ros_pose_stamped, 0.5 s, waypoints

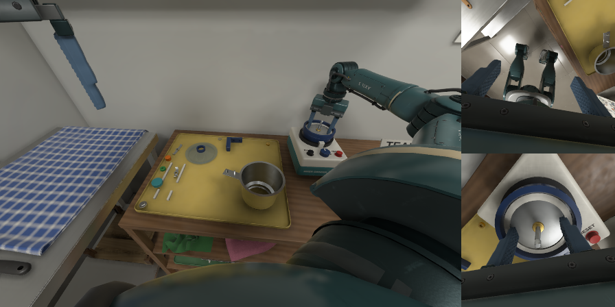R 362 -666 936, 1 1 -100, -93 -37 -1, 65. L 351 33 1225, 0 0 -100, 0 -100 0, 110. Base. Head -35 42. Camera 98 -48 1310, 61 -43 -67, -57 -82 0
right_pose: {position: {x: 0.3623, y: -0.6664, z: 0.9355}, orientation: {x: -0.829, y: 0.560, z: -0.003, w: 0.006}}
right_gripper: {position: 0.0651}
left_pose: {position: {x: 0.3510, y: 0.0334, z: 1.2254}, orientation: {x: 1.000, y: 0.001, z: 0.000, w: 0.000}}
left_gripper: {position: 0.1100}
base: {forward: 0.0000, left: 0.0000, turn_left: 0.000}
head: {pan: -0.609, tilt: 0.733}

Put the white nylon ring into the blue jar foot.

right_pose: {position: {x: 0.3623, y: -0.6663, z: 0.9354}, orientation: {x: -0.829, y: 0.559, z: -0.003, w: 0.006}}
right_gripper: {position: 0.0551}
base: {forward: 0.0001, left: 0.0000, turn_left: 0.000}
